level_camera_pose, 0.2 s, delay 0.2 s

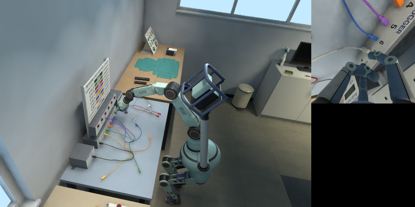R -210 1159 1341, -46 88 8, -87 -47 15, 31, tips 0 27 105, 19 11 147, -19 11 147. Base. Camera 1236, 6 61 79, 100 -10 0
R447790585454588508413453515031t500500500i500500500m500500500 B500500500

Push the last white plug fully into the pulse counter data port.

R450789586455589509413454519032t500500502i501500500m499500500
